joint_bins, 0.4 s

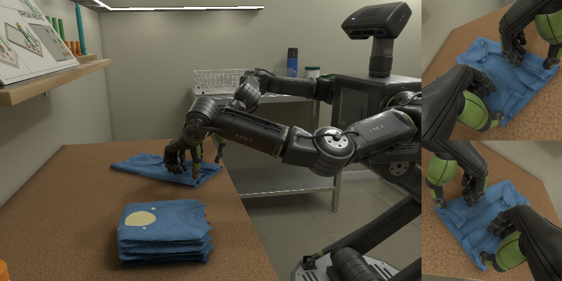R joints 98 10 -93 85 -123 82 -87, 576 33 842, 9 10 -99, 97 -23 6, 37, tips 15 21 124, 21 73 125, 4 73 125, -12 74 122, -27 75 109. L joints 79 21 -53 51 89 -77 -32, 641 113 839, -7 -12 -99, -54 84 -7, 37, tips 15 -21 124, 21 -73 125, 3 -73 125, -12 -73 122, -28 -75 110. Torso joints 231. Base. Camera 687 977 1187, -12 -95 -29, -99 13 -2

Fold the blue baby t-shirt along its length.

127 129 127 130 127 128 130 98 128 128 128 128 128 128 128 128 128 128 128 128 128 128 128 127 128 128 128 128 129 128 100 128 128 128 128 128 128 128 128 128 128 128 128 128 128 128 128 128 128 128
